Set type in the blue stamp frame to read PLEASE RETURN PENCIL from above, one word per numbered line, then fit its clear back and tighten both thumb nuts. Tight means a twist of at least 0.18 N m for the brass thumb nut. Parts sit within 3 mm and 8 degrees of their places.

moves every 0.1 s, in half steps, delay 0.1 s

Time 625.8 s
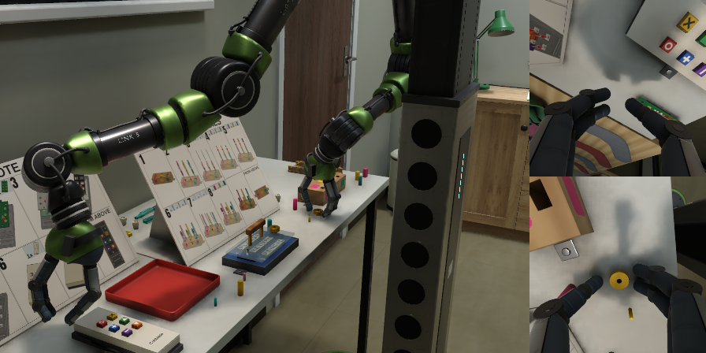C518 R537641625500600500578500438036t500473646i512526647m488526647e604552674 L420622458479594473598521494018t500518646i512483647m488484646e483540520

Rt500505500i500495500m500495500
Rt500505500i500495500m500495500
Rt500505500i500495500m500495500
Rt500505500i500495500m500495500
Rt500503500i500495500m500495500
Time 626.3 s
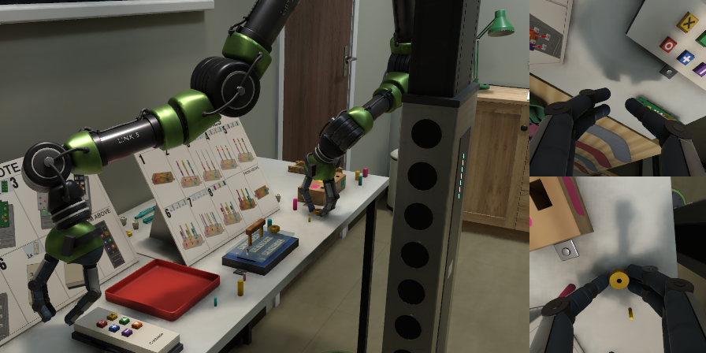C518 R537641625500600500578500438022t500480646i512519647m488519647e604552674 L419622458479594473598521494018t500518646i512483647m488484646e483540520

Rt500502499i500499499m500498499
Rt500506497i500496498m500495498
Rt500512495i500493497m500492497
Rt500514494i500490496m500490496
Ri500490497
Rt500512496m500489496
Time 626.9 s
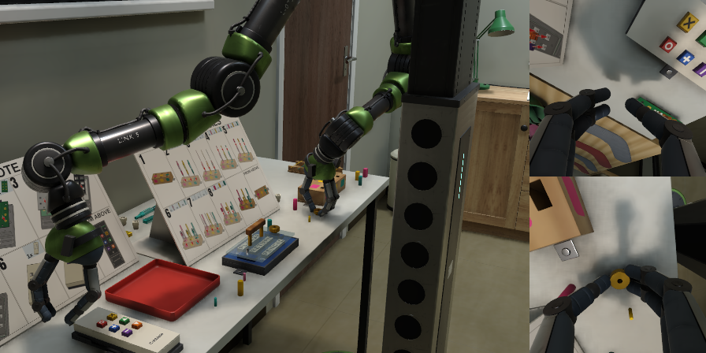C518 R537641625500600500578500438016t500484645i512517646m488518647e604552674 L419622458479594473598521494018t500518646i512483647m488484646e483540520

Rt500511496
hold
R503494501
R503482501
R499452494500490500500
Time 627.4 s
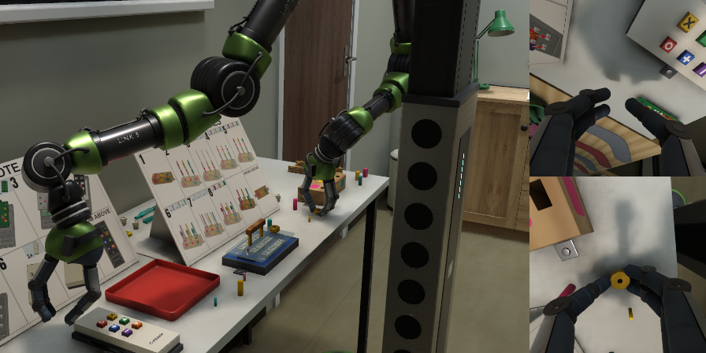C518 R537641625500600500578500438016t500484645i512517646m488517647e604552674 L419622458479594473598521494018t500518646i512483647m488484646e483540520

R492408484500476500500
R476392454500462500500
R457408416500454500500
R439440383500450500500
R428464364500448500500
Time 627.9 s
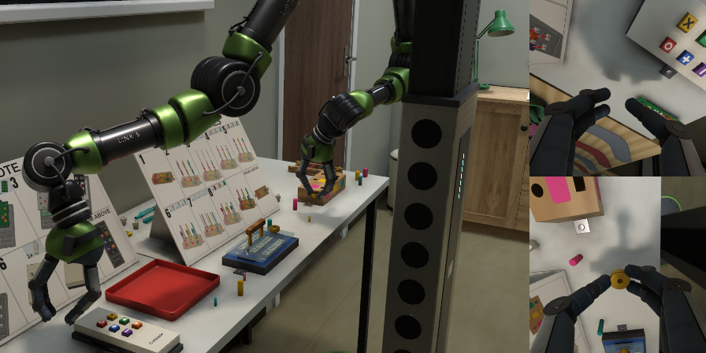C518 R534625619500600500588500452016t500484645i512517646m488517647e604552675 L420622458479594473598521494018t500518646i512483647m488484646e483540520

R425476356500448500500
R424480355498448501500
R424480355498448501500
R424480355498448501500
R424480355498448501500
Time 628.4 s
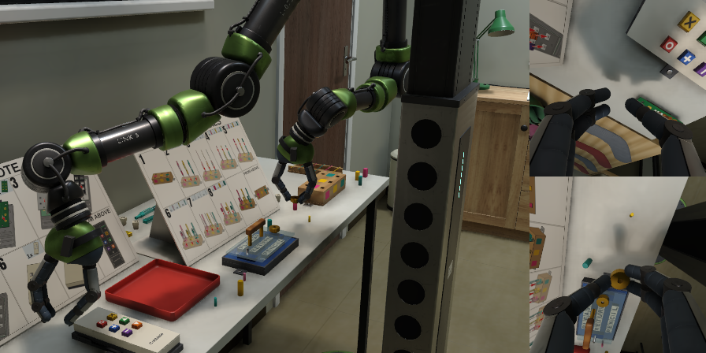C518 R518620590500600501599500488016t500484645i512517646m488517647e587558656 L419622458479594473598521494018t500518646i512483647m488484646e483540520

R424480355498448501500
R424482355498448501500
R422482355498448501500
R430506372498450501500
R438544399498450501500
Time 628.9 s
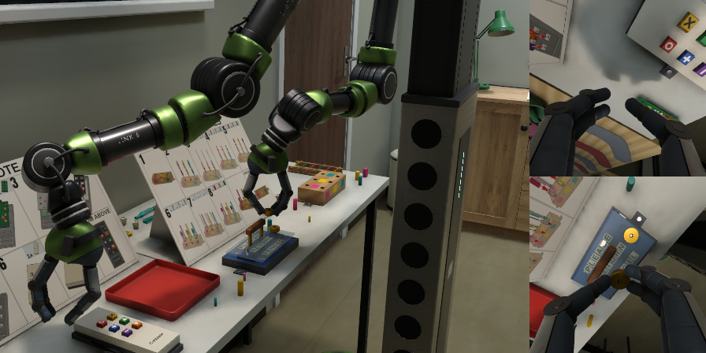C518 R501616560500600501597499525016t500484645i512517646m488517647e570557633 L419622458479594473598521494018t500518646i512483647m488484646e484540520

R455570437498458501500
R474572472498472501500
R490552493496486502500
hold
R504512505498498501500
